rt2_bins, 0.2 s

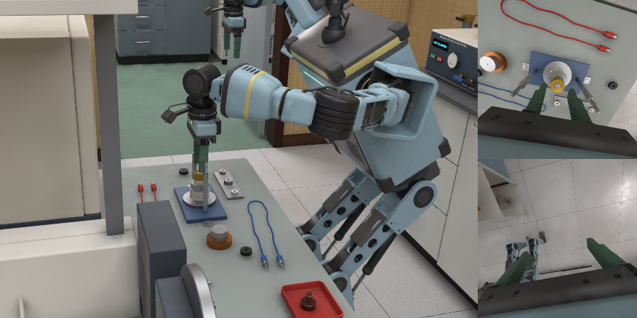R 305 -421 215, 0 0 -100, 0 -100 0, 110. L 584 260 118, 0 0 -100, -2 -100 0, 41. Base. Camera 901 1500 716, -29 -86 -42, -95 30 4

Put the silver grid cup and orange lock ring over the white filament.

0 128 128 128 128 128 128 0 128 130 143 128 128 132 127 128 128 128
